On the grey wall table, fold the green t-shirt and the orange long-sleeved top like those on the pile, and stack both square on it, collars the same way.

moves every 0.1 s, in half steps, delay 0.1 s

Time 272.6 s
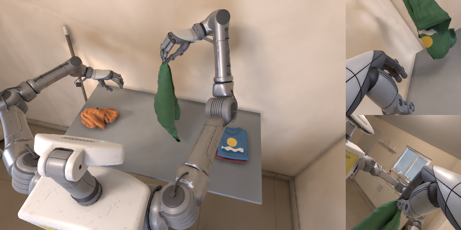C552 R495634424447582479424443470000t519550631i519562636m506558635r489555632e548656376 L420716467542591504410542492053t513484634i525415635m507415636r489414631e332668392

R495498484t503526486 L517486491486504503500e529488522
R491498477t503526486 L525478489478506505500t500498500r500502500
R490498473t503526486 L529476488476508505500t500494499i500503499m500502499r500502500
R490498473t503526486 L529478488474510504500t500499500i500501500m500502500r500501500
R488498473t503526486 L527478488474508506500t500497500i500502500r500502500
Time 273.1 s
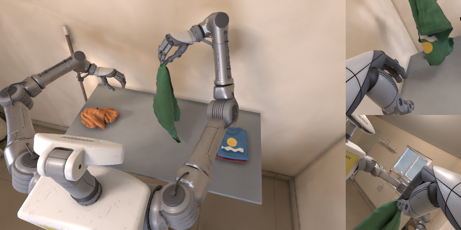C552 R493634420447582479424443470000t519550631i519562636m506558635r489555632e550660375 L425712464539591485408538491047t514480634i525417635m507417635r489416632e340665397

R488498473t503526486 L527478488476508507500t500491499i499505500m500503500r500503500
R487498475t503526486 L527478486476508505500t500498500i500502500
R489498475t503526486 L527478486476508505500t500499500m500501500r500503500
R487498475t503526486 L529480488476508505500t500495499i500504499m500503499
R487498475t503526486 L529480488476508507500t500499500i500503500m500503500r500503500
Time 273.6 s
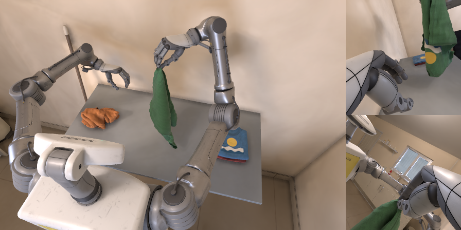C552 R490634414447582479424443470000t519550631i519562636m506558635r489555632e552663374 L431707461533587464406532490042t514477634i525419635m507419635r489419632e349664402

R489498475498498500500t503526486 L527480488476508507500t500495499m500502500
R489498475t503526486 L531480480476508505500t500502501i500498501
R489498475t503526486 L540484466474508504500i500499500r500501500e551516515
R491498477t503526486 L545486457476508505500t500496500i500503500m500502500r500501500e545524515
R493498478t503526486 L547486453476510505500t500501500i500501500m500501500
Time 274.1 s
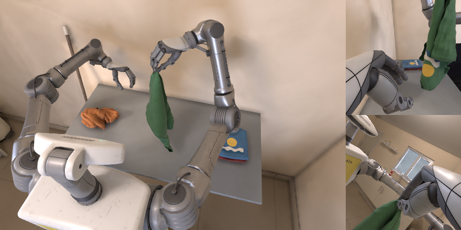C552 R486634409447582478424443470000t519550631i519562636m506558635r489555632e553666373 L440702455526577442404525490037t514475634i525421635m507422635r489422631e361664407

R493498478t503526486 L549486453476510505500t500499500r500501500
R493498480t503526486 L549486455476508505500t500502500i500501500m500501500r500501500e547524511
R493500480t503526486 L549486453474508504500t500499500i500501500m499500500r500502500
R491498477t503526486 L547488453474508504500t500495499i500503500m500501500r500501500
R491498477t503526486 L547488453476508505500t500499500i500501500r500501500
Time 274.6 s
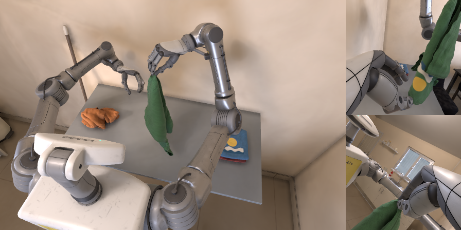C552 R484634404447582478424443470000t519550631i519562636m506558635r489555632e555669371 L453698442516561423402518493033t515473634i525424635m506423635r489424631e371670410

R491498477t503526486 L547486453476508505500t500498500i500501500e544524505
R491498479t503526486 L547486453476508505500t500495499i500504499m500502499r500501500e544530503
R491498479t503526486 L547488453474508504500t500501500i500501500m500502500r500501500e544536499
R493498482t503526486 L536490460480506505500t500498500i500502500m500501500e540534500
Rt503526486 L519494477t499504501i500499501m500501501
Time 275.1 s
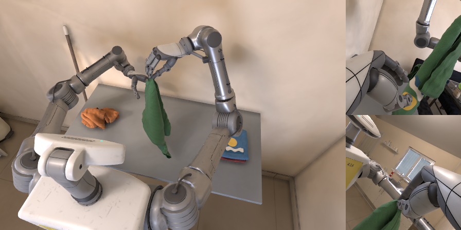C552 R482634399447582478424443470000t519550631i519562636m506558635r489555632e556670370 L465695430508544410401513497028t515470634i525427635m507426635r489425631e379677410

Rt503526486 L504498492496500500500
Rt503526486
Rt503526486 Lt500501500
Rt503526486
R498498496t503526486
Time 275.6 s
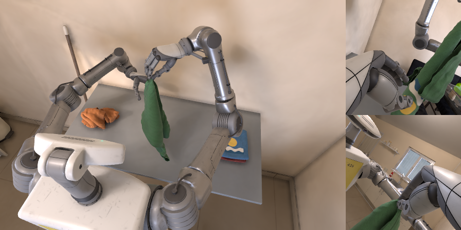C552 R482634399447582478424443470000t519550631i519562636m506558635r489555632e556670370 L466695430508542410401513497030t515473634i525426636m507426636r489425631e380678410

Rt503526486 L498498496
R496498498t503526486 L496498496
Rt503526486
Rt503526486
R500498496t503526486
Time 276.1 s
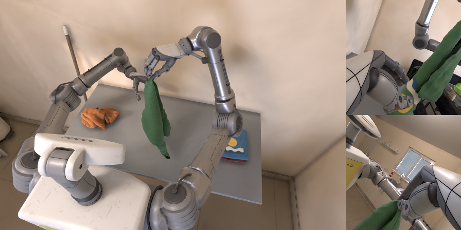C552 R482634399447582478424443470000t519550631i519562636m506558635r489555632e555670371 L465695430508542410401513497030t515473634i525426636m507426636r489425631e379678410

Rt503526486
Rt503526486
Rt503526486
Rt503526486
Rt503526486
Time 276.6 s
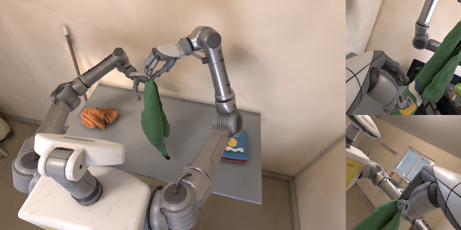C552 R482634399447582478424443470000t519550631i519562636m506558635r489555632e555670371 L465695430508542410401513497030t515473634i525426636m507426636r489425631e379678410

Rt503526486
Rt503526486
Rt503526486
Rt503526486
Rt503526486
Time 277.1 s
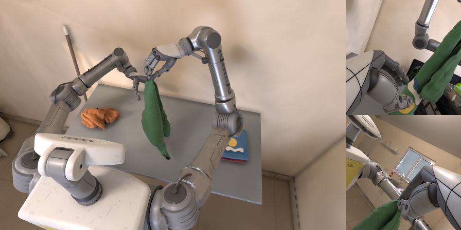C552 R482634399447582478424443470000t519550631i519562636m506558635r489555632e555670371 L465695430508542410401513497030t515473634i525426636m507426636r489425631e379678410

Rt503526486
Rt503526486
Rt503526486
Rt503526486
Rt503526486
Rt503526486
Rt503526486
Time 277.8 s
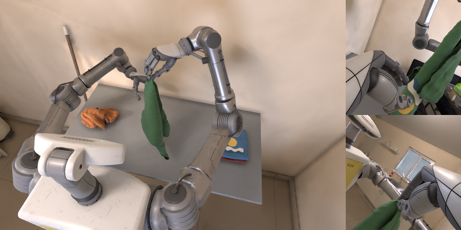C552 R482634399447582478424443470000t519550631i519562636m506558635r489555632e555670371 L465695430508542410401513497030t515473634i525426636m507426636r489425631e379678410

Rt503526486
Rt503526486
Rt503526486
Rt503526486
Rt503526486
Rt503526486
Rt503526486
Rt503526486
Rt503526486 L501500486
Rt503526486 L500506462
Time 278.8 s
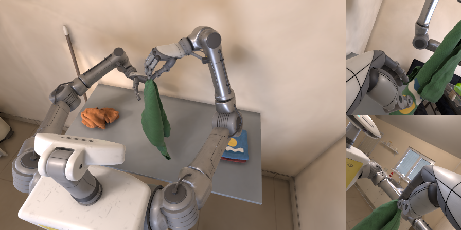C552 R482634399447582478424443470000t519550631i519562636m506558635r489555632e555670371 L465695429508542410401513497030t515473634i525426636m507426636r489425631e379678410

Rt503526486 L501510442
Rt503526486 L502512432
Rt503526486 L501510442
Rt503526486 L500506466
Rt503526486
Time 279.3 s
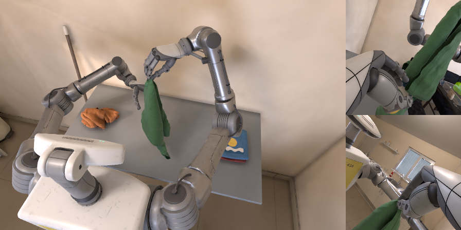C552 R482633399447582478424443470000t519550631i519562636m506558635r489555632e555670371 L466698416508542410401513497030t515473634i525426636m507426636r489425631e370684407

Rt503526486
R500498498t503526486
Rt503526486
Rt503526486
Rt503526486
Rt503526486
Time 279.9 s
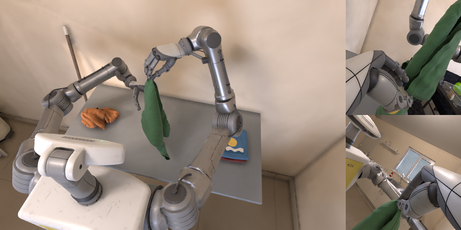C552 R482634399447582478424443470000t519550631i519562636m506558635r489555632e555670371 L466698416508542410401513497030t515473634i525426636m507426636r489425631e370684407

Rt503526486
Rt503526486
Rt503526486 L504498494e510492505
Rt503526486 L517496489
Rt503526486 L521496479
Rt503526486 L514502467
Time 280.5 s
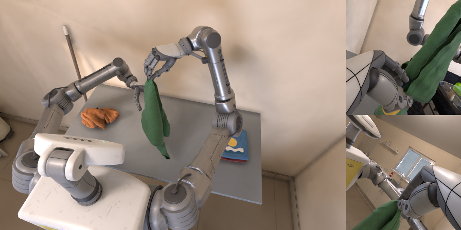C552 R482634399447582478424443470000t519550631i519562636m506558635r489555632e555670371 L469698414508542410401513497030t515473634i525426636m507426636r489425631e371683407

Rt503526486 L502508460
Rt503526486 L494512460
Rt503526486 L492510467
Rt503526486 L495506482
Rt503526486
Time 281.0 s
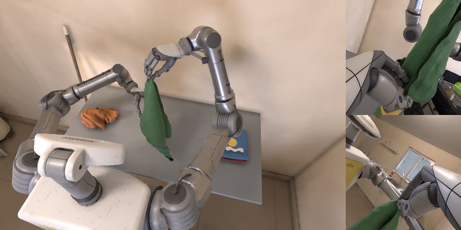C552 R482633399447582478424443470000t519550631i519562636m506558635r489555632e555670371 L469700406508542410401513497030t515473634i525426636m507426636r489425631e366685406

Rt503526486
Rt503526486 Lt501497500i500505500m500504500r500503500
Rt503526486 Lt501495500m500505500r500505500
Rt503526486 Lt500498500i500502500m500502500r500505500
Rt503526486 Lt501492498i499505498m500502499r500507500
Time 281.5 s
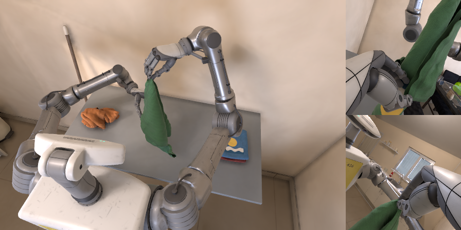C552 R482634399447582478424443470000t519550631i519562636m506558635r489555632e555670371 L469700406508542410401513497023t515469634i525430636m507430636r489429631e366686405

Rt503526486 Lt501483495i499510497m500505498r500506500
Rt503526486 Lt502479493i499513496m500507497r500505500
Rt503526486 Lt502477491i499513496m500508498
Rt503526486 Lt501479490i498512495m499507497r500502500
Rt503526486 Lt501482491i498512495m499506498r500502500
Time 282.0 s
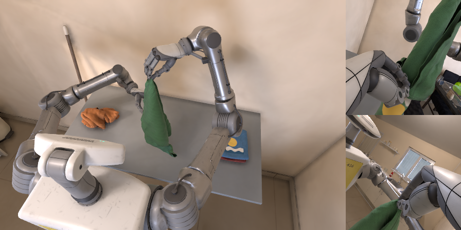C552 R482634399447582478424443470000t519550631i519562636m506558635r489555632e555670371 L469700406508542410401513497000t519450628i524441633m507438633r489436631e366686405

Rt503526486 Lt501483492i498514495m500505499r500503500
Rt503526486 Lt501484492r500503500
Rt503526486 Lt501483492i498516494m500503500r500503500
Rt503526486 Lt501482491i498518493m500504499r500504500
Rt503526486 Lt501482491m500504499
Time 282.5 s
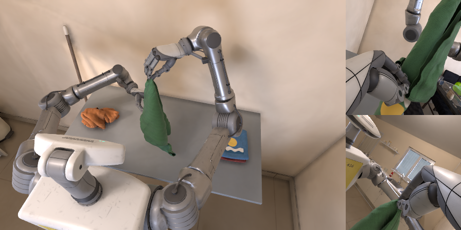C552 R482634399447582478424443470000t519550631i519562636m506558635r489555632e555670371 L469700406508542410401513497000t519447628i524440634m506443632r489440632e366686405

Rt503526486 Lt498512506i501499501m500496503
Rt503526486 Lt498509506i499502501m500499503r500505500
Rt503526486 Lt498507505i498503501m500500503r500505500
Rt503526486 Lt500500502i499505500m500503501r500505500
Rt503526486 Lt501496500i500506499m500505500
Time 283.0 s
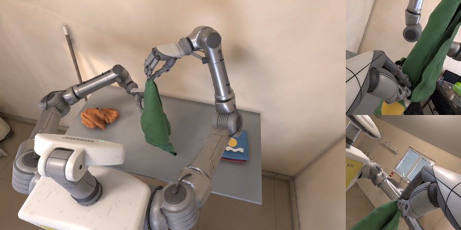C552 R482634399447582478424443470000t519550631i519562636m506558635r489555632e555670371 L469700406508542410401513497000t517456635i525442636m506443635r489447632e366686405

Rt503526486 Lt501494500i500506499m500505500
Rt503526486 Lt501493499m500501500
Rt503526486 Lt502480493i497510496m500505497
Rt503526486 Lt504466485i495518492m499510495
Rt503526486 Lt505461479i494522489m499512493
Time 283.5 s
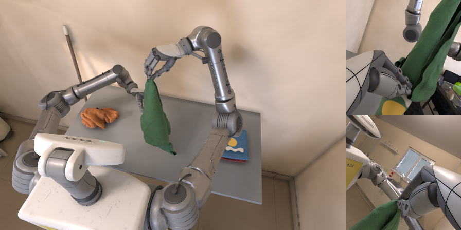C552 R482634399447582478424443470000t519550631i519562636m506558635r489555632e555670371 L469700406508542410401513497000t518453635i526444636m507446635r489448632e366686405

Rt503526486 Lt505463480m499511494
Rt503526486 Lt505464480i495525488
Rt503526486 Lt504466481i494525488
Rt503526486 Lt504467481
Rt503526486 Lt504467481
